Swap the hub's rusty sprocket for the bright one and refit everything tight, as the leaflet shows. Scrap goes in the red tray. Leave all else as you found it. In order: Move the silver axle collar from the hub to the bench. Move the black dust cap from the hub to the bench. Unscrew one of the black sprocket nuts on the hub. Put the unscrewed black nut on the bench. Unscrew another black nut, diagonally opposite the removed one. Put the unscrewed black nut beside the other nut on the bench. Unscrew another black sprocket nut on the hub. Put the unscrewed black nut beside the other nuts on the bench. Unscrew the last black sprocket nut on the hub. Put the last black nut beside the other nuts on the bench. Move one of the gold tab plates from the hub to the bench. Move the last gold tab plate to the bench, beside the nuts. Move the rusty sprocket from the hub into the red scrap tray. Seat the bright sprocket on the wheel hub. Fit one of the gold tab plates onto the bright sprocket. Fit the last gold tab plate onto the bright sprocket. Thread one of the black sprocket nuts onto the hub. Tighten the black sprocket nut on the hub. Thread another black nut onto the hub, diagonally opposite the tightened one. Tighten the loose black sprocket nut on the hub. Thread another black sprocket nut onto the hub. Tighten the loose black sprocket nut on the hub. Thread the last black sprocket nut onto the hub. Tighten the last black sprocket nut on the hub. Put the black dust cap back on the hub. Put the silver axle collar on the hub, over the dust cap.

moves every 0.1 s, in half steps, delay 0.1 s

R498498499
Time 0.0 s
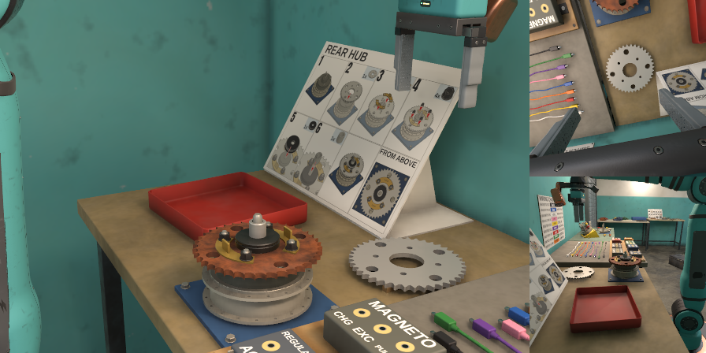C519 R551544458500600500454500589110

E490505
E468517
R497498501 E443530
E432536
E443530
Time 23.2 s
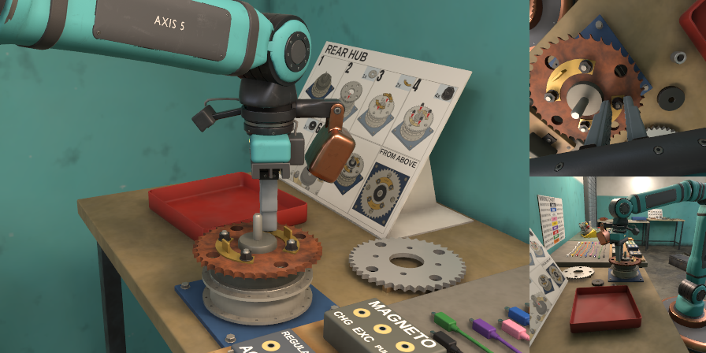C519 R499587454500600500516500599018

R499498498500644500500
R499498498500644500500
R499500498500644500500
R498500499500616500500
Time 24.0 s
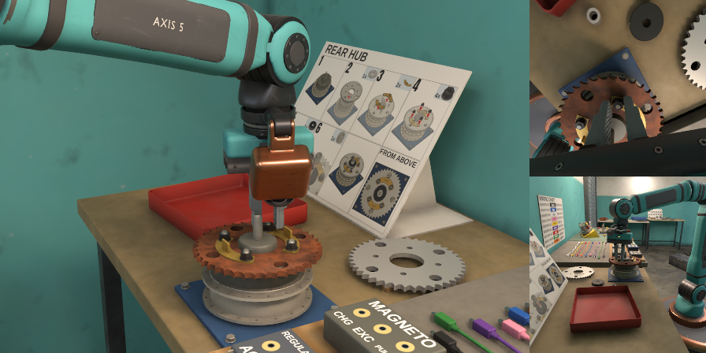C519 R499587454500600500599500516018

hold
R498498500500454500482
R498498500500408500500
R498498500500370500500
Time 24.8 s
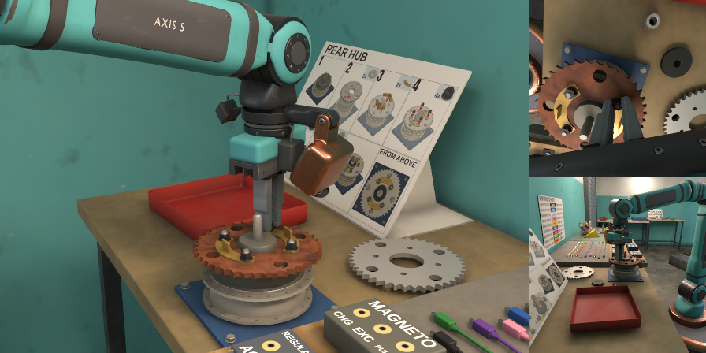C519 R499587454500600500539500592012

R497498497500356500500
R497496496500356500500
R498496498500356500500
R497496497500354502500
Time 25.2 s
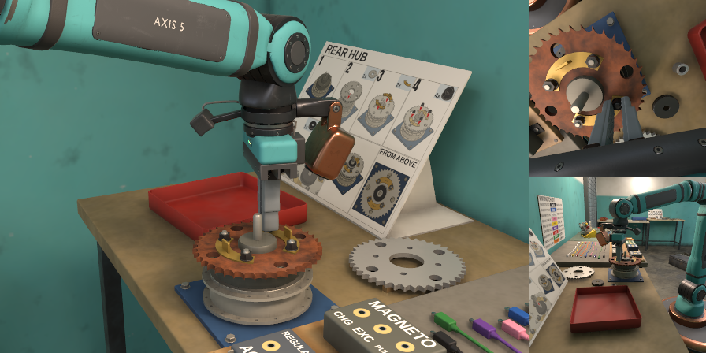C519 R499587454501600500458500591012

R497496497499354502500
R498496496500354500500
R497496497500356500500
R498496497501356502500
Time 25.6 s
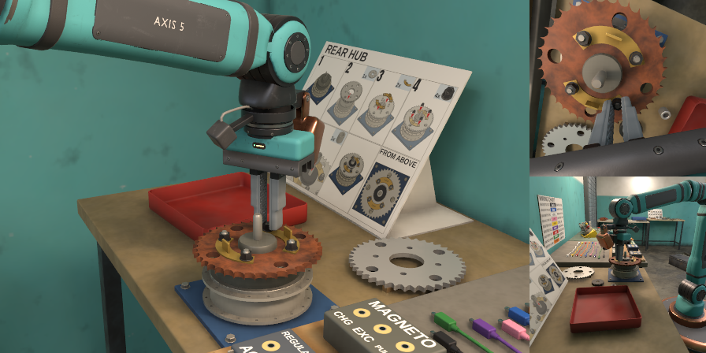C519 R499587454501600500405501530012

R499496496499356503500
R498496496498354502500
R498496496500354500500
R499496496500354500500
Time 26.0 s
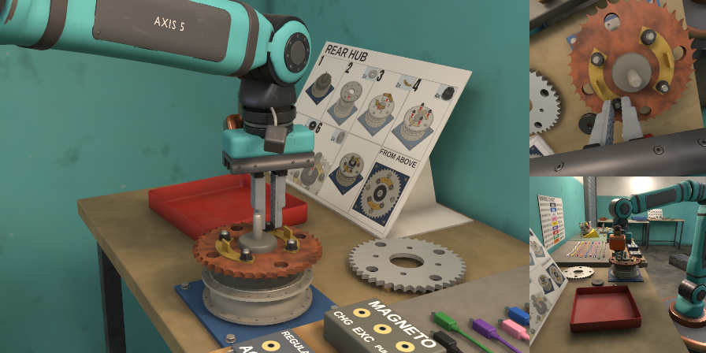C519 R499587454500600500414500449012

R498496496500356500500
R498496496499356501500
R499496496498356501500
R498496496498356501500
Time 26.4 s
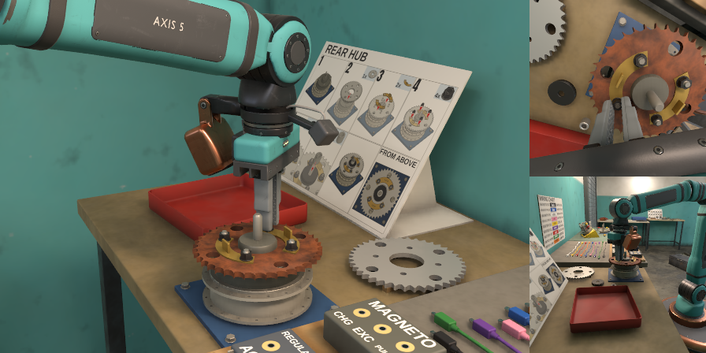C519 R498587454500600500479500402012

R499496496500356500500
R500496496500360500500
R498496498500394500500
R499498497498438499500
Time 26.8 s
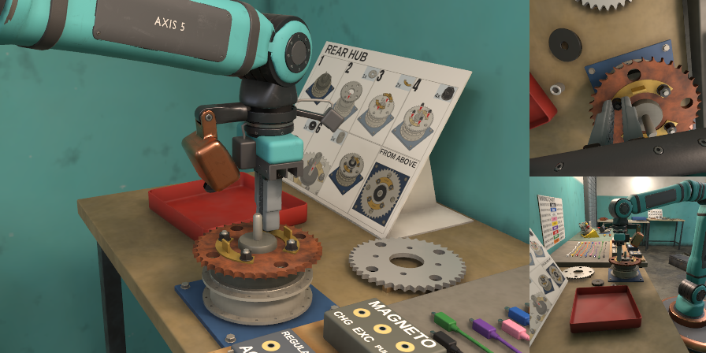C519 R498587454499600500554501416012

hold
hold
hold
hold
R500496497501546498510
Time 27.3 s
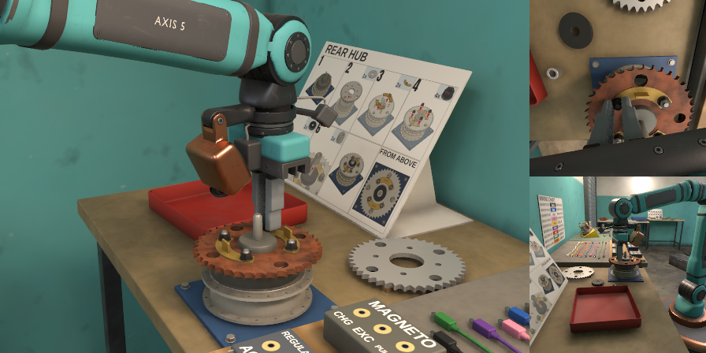C519 R498587454500600499563500422012

R500496497501592498506
R500496497500630500500
R498498499500642500500
R498498499500644500500
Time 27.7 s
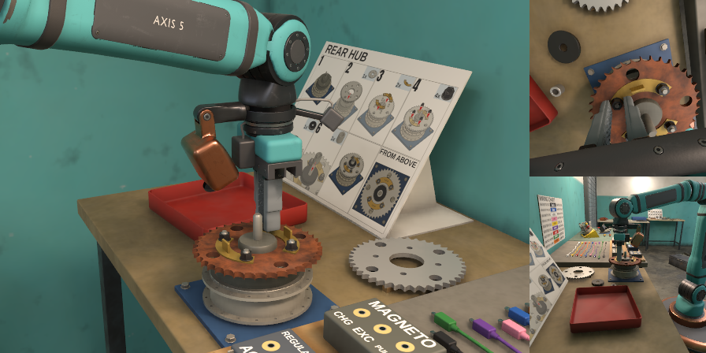C519 R499587454500600500518500402018

R498498498500644500500
R500498498502644500500
R499498498502644499500
R499498498502644499500
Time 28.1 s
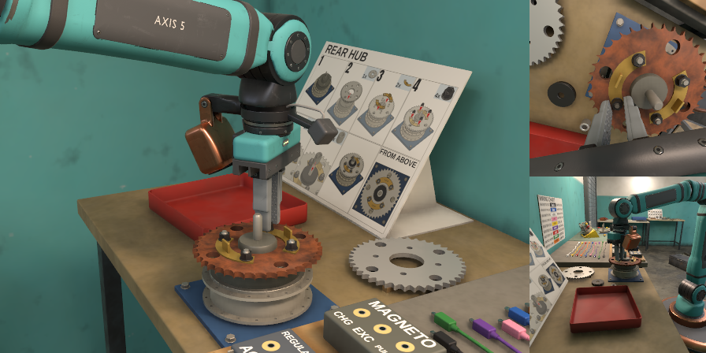C519 R499587454500600500440500420018

R497498497500644500500
R500498497500644500500
R499498497500644500500
R498498498500644500500
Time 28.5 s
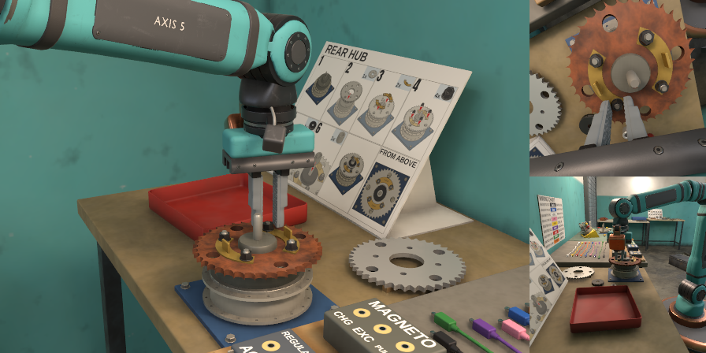C519 R499587454500600500400499491018

R498496498500644498500
R500496498500644498500
R499496498499644498500
R499498498500644500500
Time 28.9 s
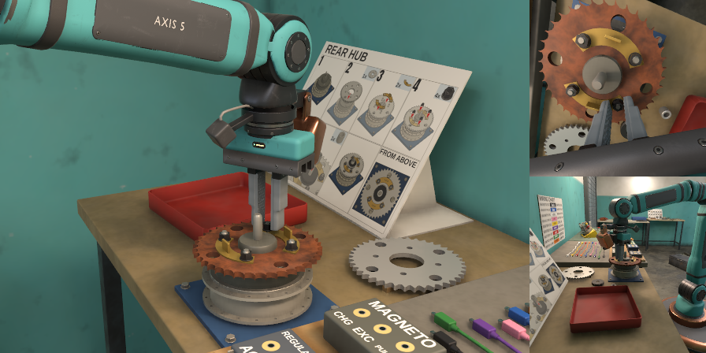C519 R499587454500600500426500567018

R499498499500644500500
R498498499501644498500
R498498499501644498500
R498498498500644500500
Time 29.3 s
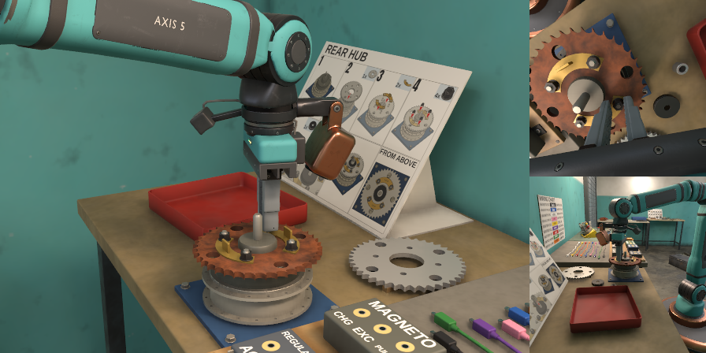C519 R499587454500600500500500600018

R500498498500644500500
R499498498500644500500
R499498498500644500500
R499498499500642500500
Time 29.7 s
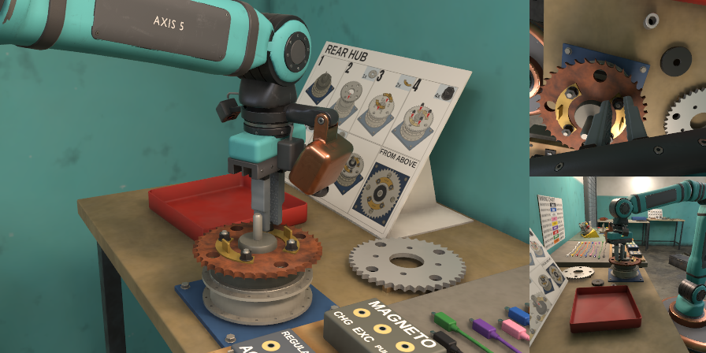C519 R499587454500600500574500567018

R498498499500608500500
R498498499500562500500
hold
hold
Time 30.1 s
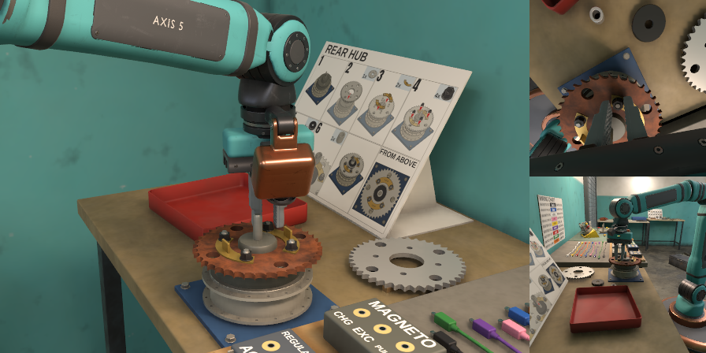C519 R498587454500600500599500517018

R500498498
hold
hold
R498498498500454500482
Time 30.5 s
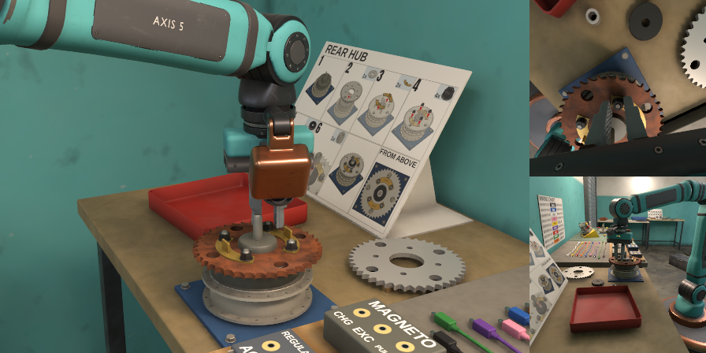C519 R499587454500600500599500516018

R498498498500408500500
R498498498500370500500
R499496497500358500500
R498496499500356500500
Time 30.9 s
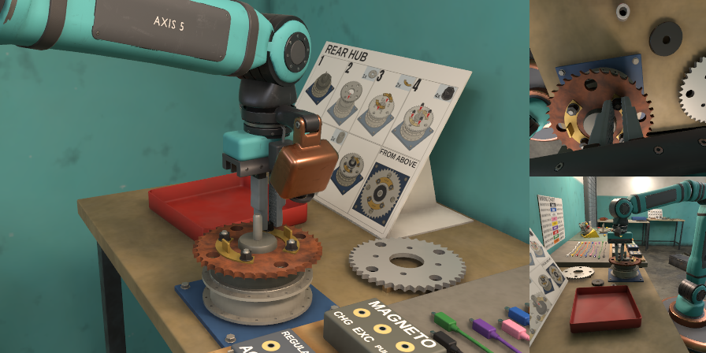C519 R499587454500600500572500569012

R497496497500356500500
R498496497500356500500
R497496497500356500500
R497496496500356500500
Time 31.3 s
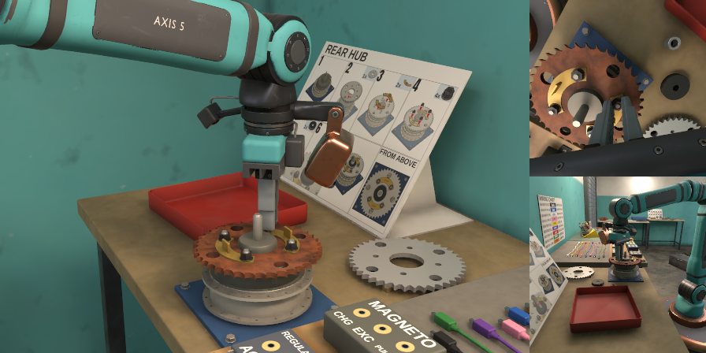C519 R499587454500600500498500600012

R498496498500356500500
R497496497500356500500
R497496496500356500500
R498496496499356502500
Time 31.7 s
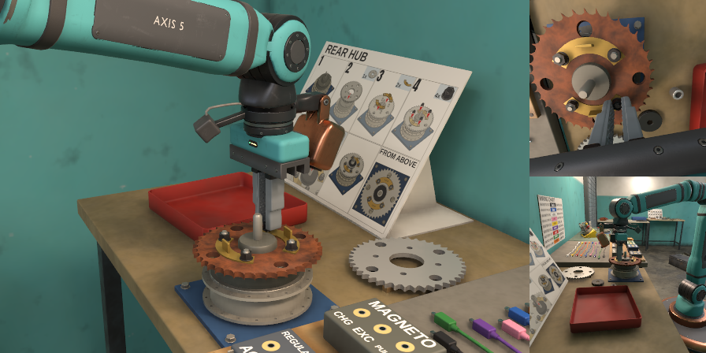C519 R499587454501600500425500566012

R497496497498356501500
R498496497498356501500
R499496496501356502500
R498496496500356502500
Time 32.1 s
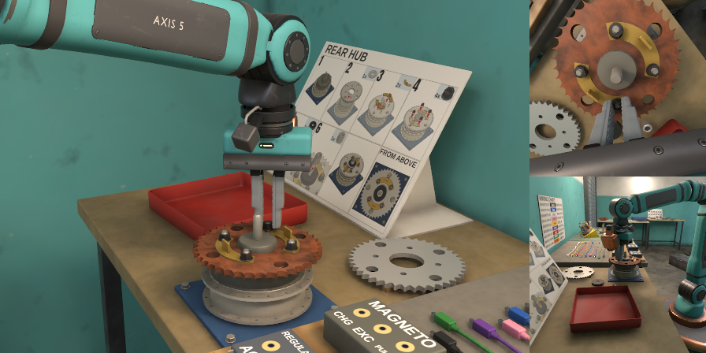C519 R499587454500600500401500489012

R498496496500356502500
R499496496500356500500
R498496496500356500500
R498496496500356500500
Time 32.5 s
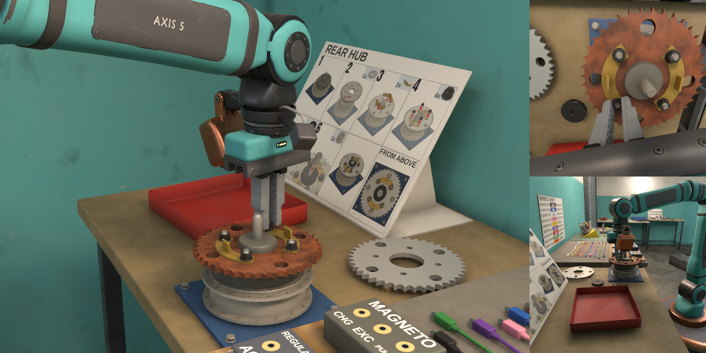C519 R498587454500600501441501419012

R499496496497356500500
R498496496498356501500
R499496496498356500500
R500496496500358500500
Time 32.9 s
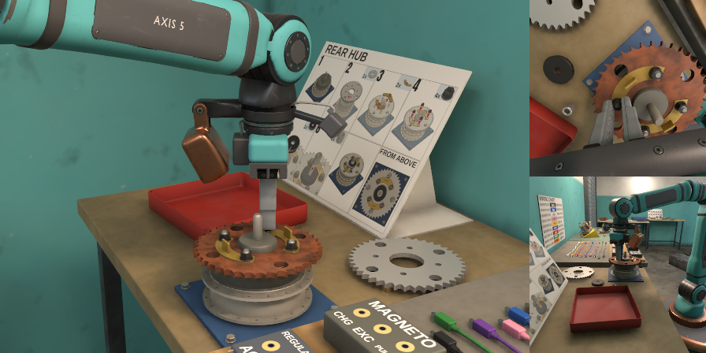C519 R498587454500600500520500402012

R498496498500392500500
R499496497500438500500
R499496497498476499500
hold
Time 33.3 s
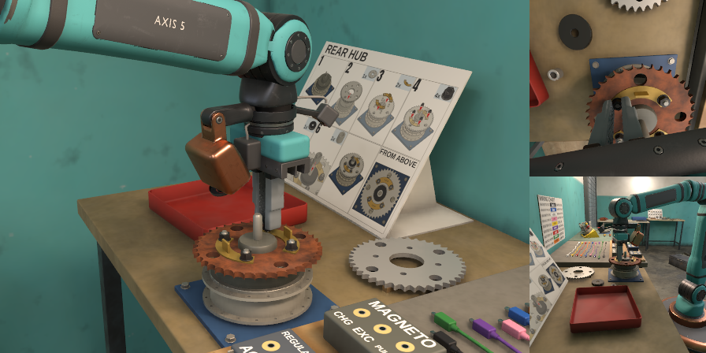C519 R498587454500600500563500422012

hold
hold
hold
R500498497500544500510
R500498497500588500506
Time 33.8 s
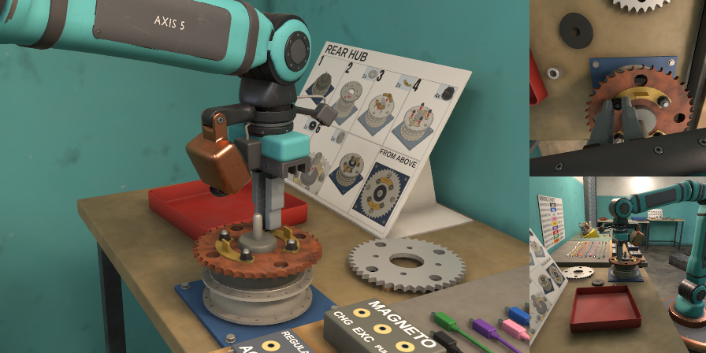C519 R498587454500600500563500422013

R500498497500624500500
R498498499500634500500
R498498499500636500500
R498498498500636500500
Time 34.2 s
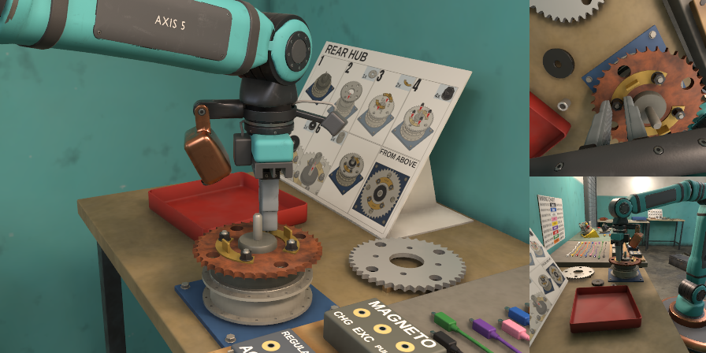C519 R499587454500600500491500400018

R498498498500636500500
R499498498500636500500
R499498498502636499500
R499498498502636499500
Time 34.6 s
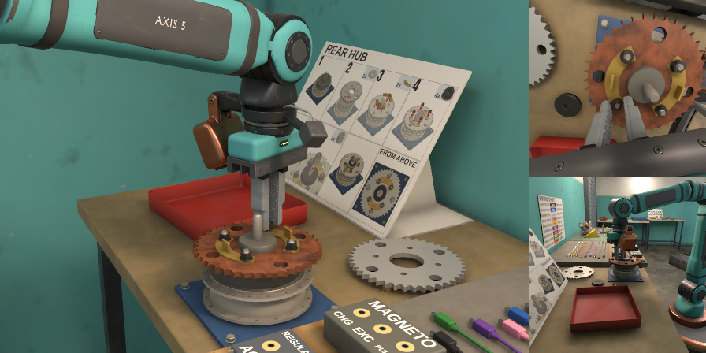C519 R499587454499600500423499436018

R500498497501636498500
R499498497500636500500
R499498497500636500500
R498498498500636500500
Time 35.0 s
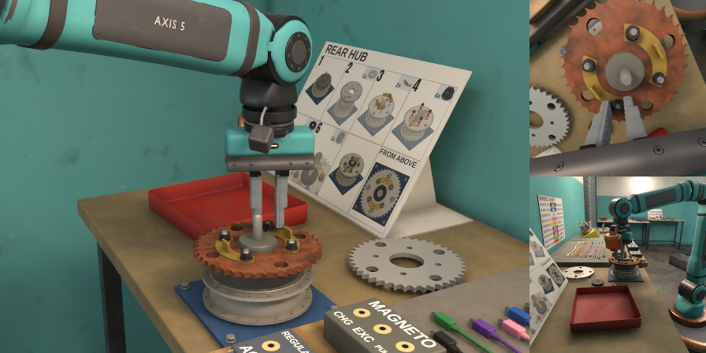C519 R499587454499600500400499509018

R498498498500636498500
R499498498499628498500
R499498498500592500500
R499498498500550500500
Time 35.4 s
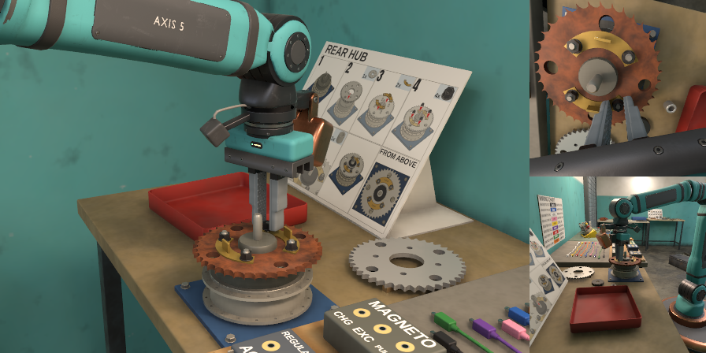C519 R499587454500600500431500573018

hold
hold
hold
hold
R498496499500456500482
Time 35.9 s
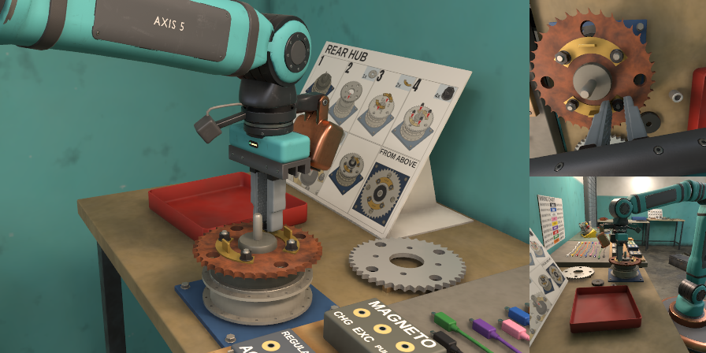C519 R499587454500600500437500578018

R498496499500412500500
R499496499500378500500
R499498498500366500500
R499496498500364500500
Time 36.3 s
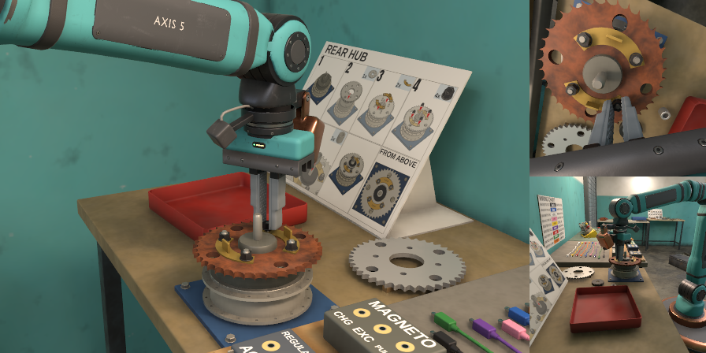C519 R499587454500600500405500531012

R499496498500364500500
R498496498500364500500
R498496498500364502500
R499496498499364502500
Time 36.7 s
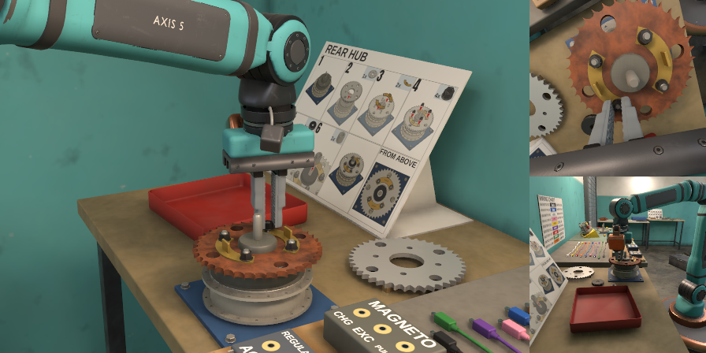C519 R499587454500600500411500455012

R498496499499364502500
R497496498500364500500
R497496497500364500500
R496496498501364502500
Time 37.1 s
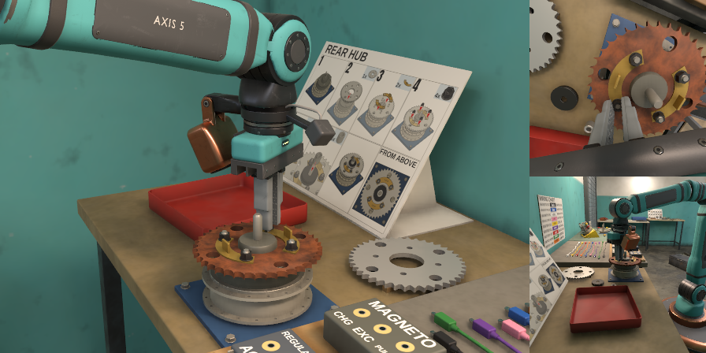C519 R499587454501600500469501405012

R497494497499364503500
R498492496498364500500
R496492498498370500500
R497490497498406499500
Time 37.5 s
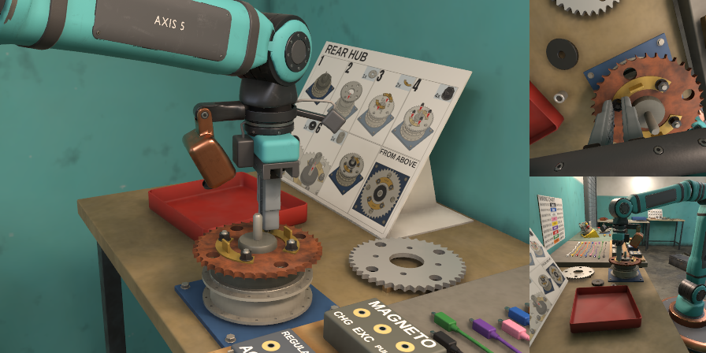C519 R499587454500600500544500410012

hold
hold
hold
hold
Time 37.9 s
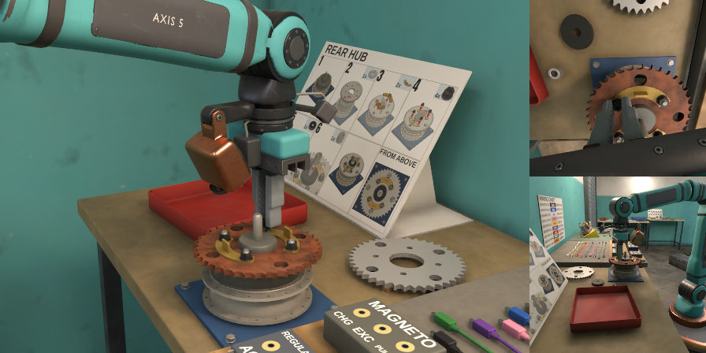C519 R499586454501600500563499423012

R498490496
R497480497502506501500
R489470501502536501500
R478464508500572500500
R461472519500602500500
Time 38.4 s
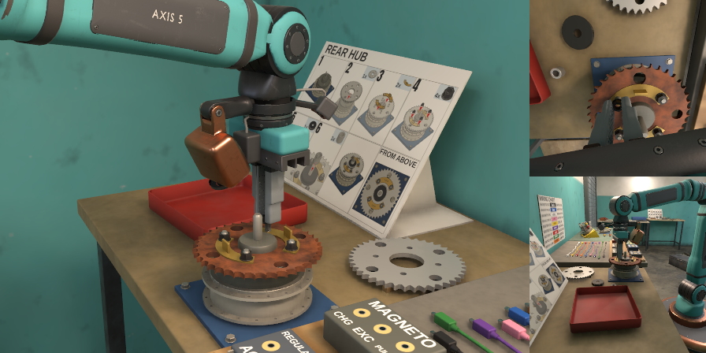C519 R498583454500600500556500417012

R448484526500616500500
R437494531500620500500
R435496532502622500500
R433498533502624502500
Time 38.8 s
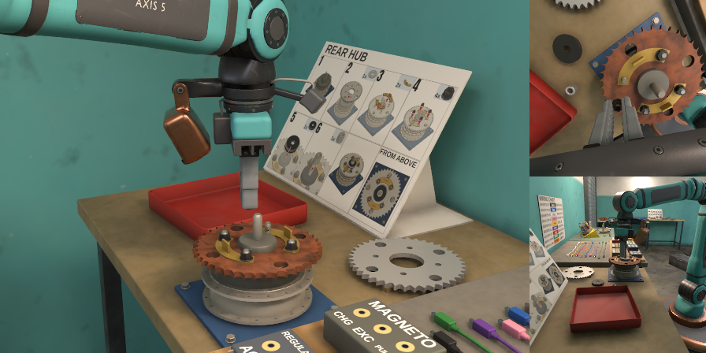C519 R489580459501600499493499400012

R432498533502624502500
R433502534501626502500
R437506531500626500500
R441512529500628500500
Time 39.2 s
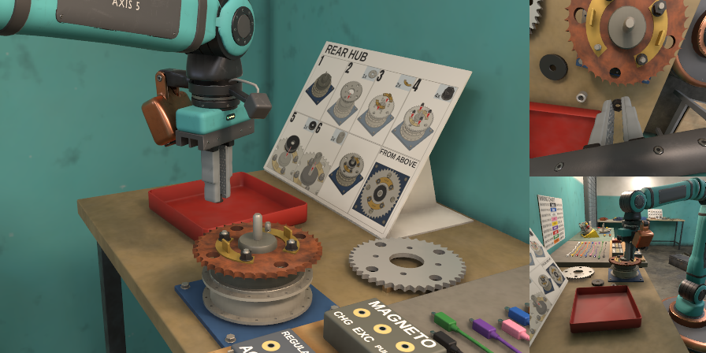C519 R479581465500600499429500429012

R448518525503630500500
R453524522503632499500
R460532518502632501500
R466542516500634500500
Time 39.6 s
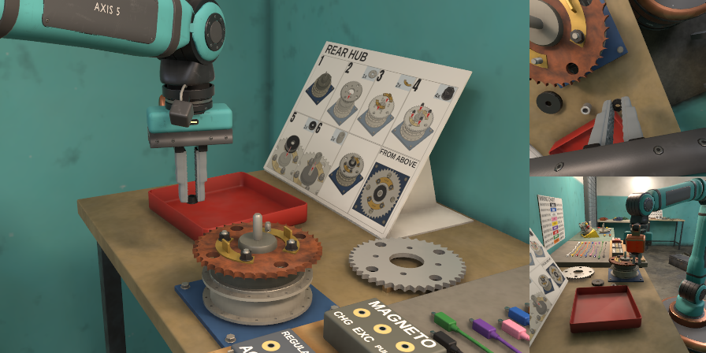C519 R470584469500600500400500496012

R473550512500634500500
R480558509500636500500
R486568504502628499500
R491580502502596499500
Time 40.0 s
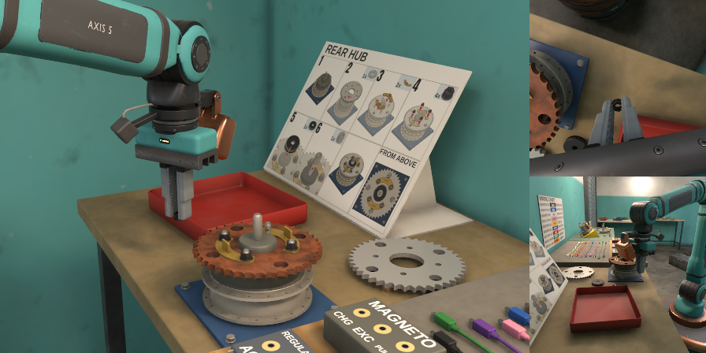C519 R466593471500600500426500567012

R496586499500558500500
R498574496500526500500
R499554497
R499530497
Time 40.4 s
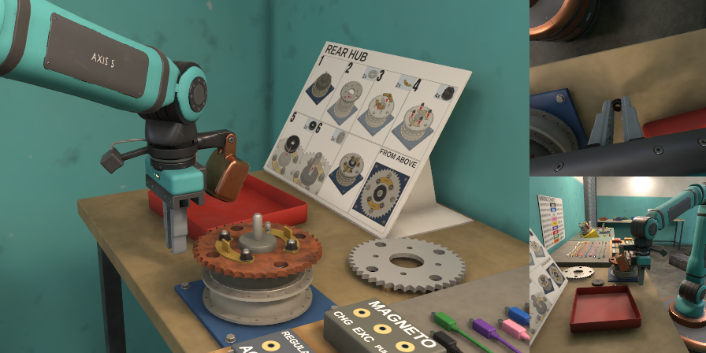C519 R465607472500600500453500588012

R499510497501500498510
hold
R499498497
hold
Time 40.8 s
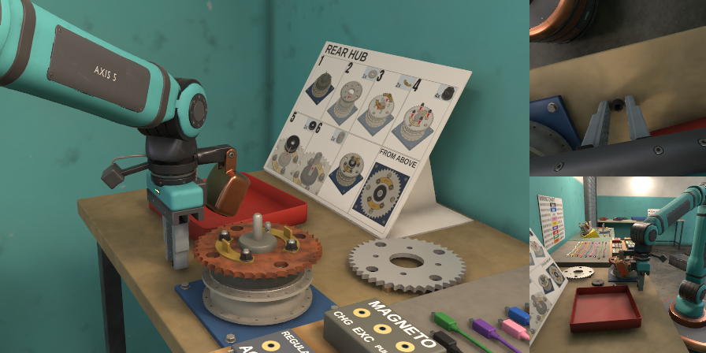C519 R465609472500600500454500589022

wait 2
R499494497
R499478497
R499452497500504500500
R502410496500524500500
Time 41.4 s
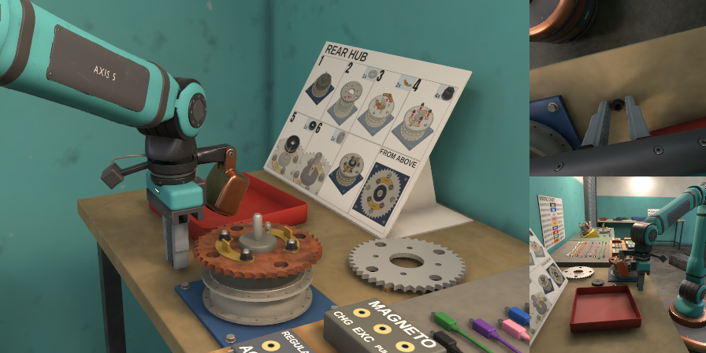C519 R465608472500600500454500589022

R504374493500552500500
R513358477500590500500
R527362457500620500500
R546388429500638500500
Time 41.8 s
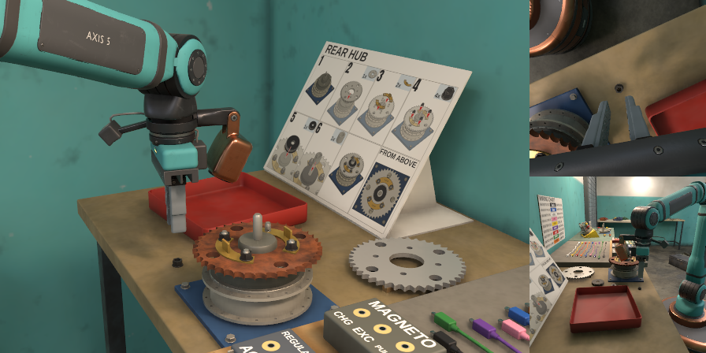C519 R466589470500600500485500599022

R562416406500646500495
R578448382500646500500
R587474366500644500500
R591498359498642501500
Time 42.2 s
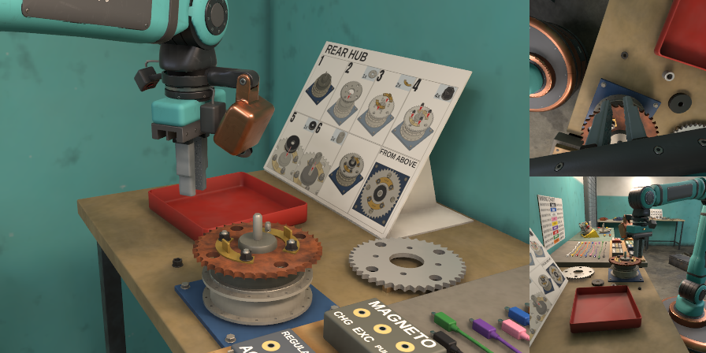C519 R477575455500600501562499578017

R588516367497638500500
R567542398497624501500
R542562435498600499500
R517564469498564498500
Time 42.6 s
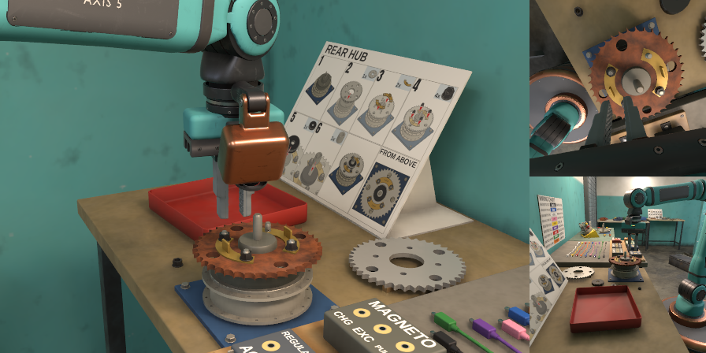C519 R490579435499600501599501514017

R507550486498532498500
R500528496
R500512498
hold
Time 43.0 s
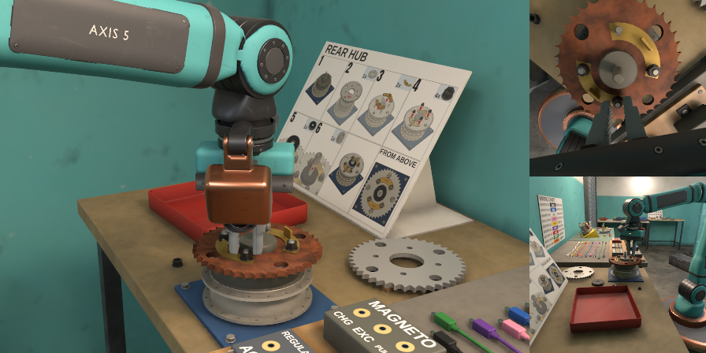C519 R492587433500600500600500493017

hold
R498498498
hold
R498498498500476500483
R498498498500432500500
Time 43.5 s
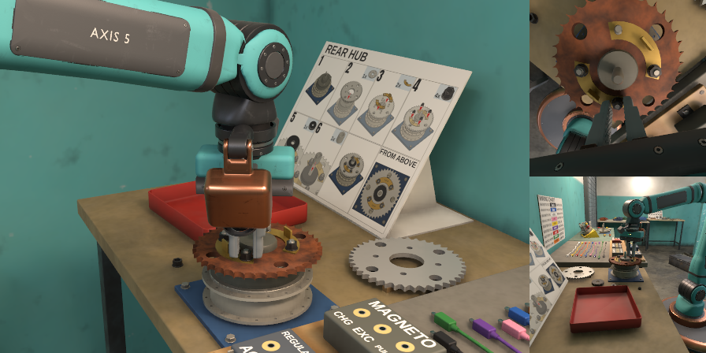C519 R492587432500600500600500493015

R498498500500390500500
R498498500500366500500
R498498500500358500500
R498498499500356500500
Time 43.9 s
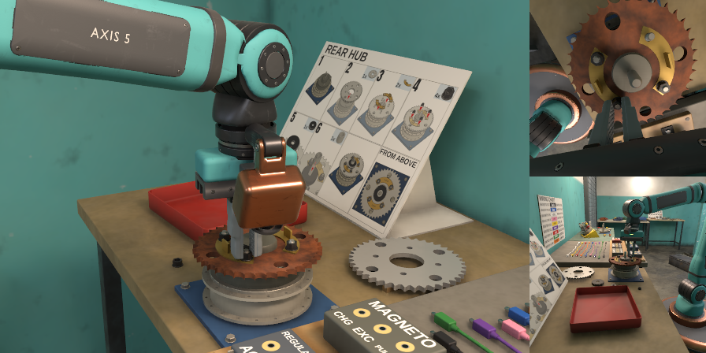C519 R492587432500600500591500541012

R498498499500356500500
R497498500500356500500
R497498499500356500500
R497498499501356502500
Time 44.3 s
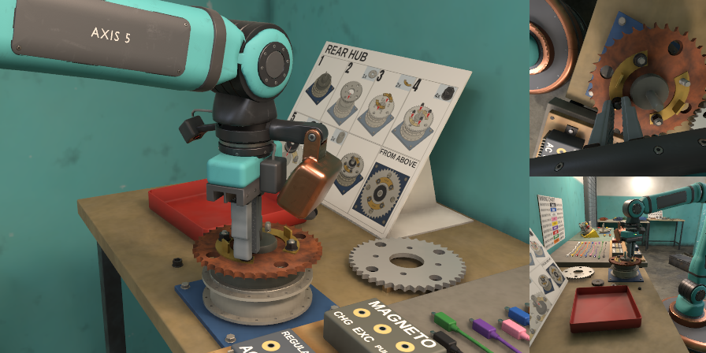C519 R492587433500600500521500598012

R496498498500356502500
R496498498500356502500
R497498497500356500500
R497498496502354501500
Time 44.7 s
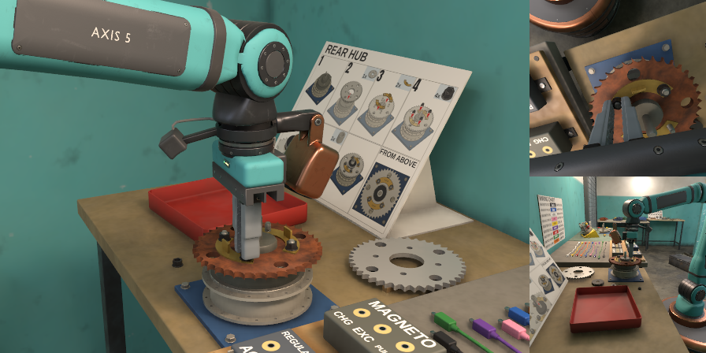C519 R492587433500600500442500582012

R497498497502354501500
R498498497498356501500
R498498496498356501500
R497498497498356500500
